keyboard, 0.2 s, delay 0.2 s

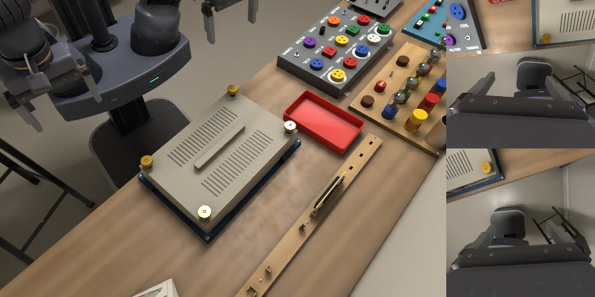R -319 464 400, 0 100 0, -80 0 -59, 110. L 5 469 646, 0 100 0, -80 0 -59, 110. Base. Camera 639, -3 84 55, 100 3 0

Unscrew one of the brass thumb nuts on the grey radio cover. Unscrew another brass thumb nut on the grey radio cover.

B 54 -15 3.0
